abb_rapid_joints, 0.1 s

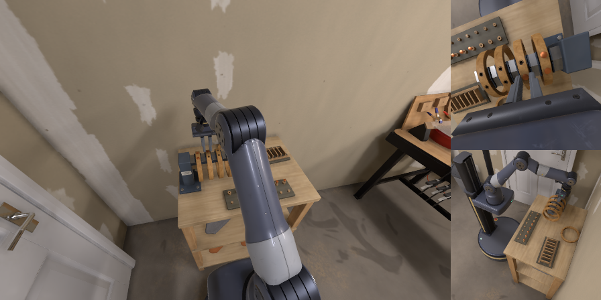R joints -12 51 47 2 94 11, 594 125 194, -21 0 -98, -3 100 0, 17. Torso joints 539. Base. Head -10 43. Camera 24 140 711, 72 -12 -68, -17 -99 0
MoveAbsJ [-12.2,51.0,46.6,2.3,94.2,10.5], vmax, fine, tool0;
g_MoveTo 16.8;
Set_torso [539.4];
Set_base [0.0,0.0,0.0];
Set_head [-9.7,42.9];

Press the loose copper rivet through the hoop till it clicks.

MoveAbsJ [-12.2,51.0,46.5,2.3,94.3,10.6], vmax, fine, tool0;
g_MoveTo 2.0;
Set_base [0.3,0.0,0.0];
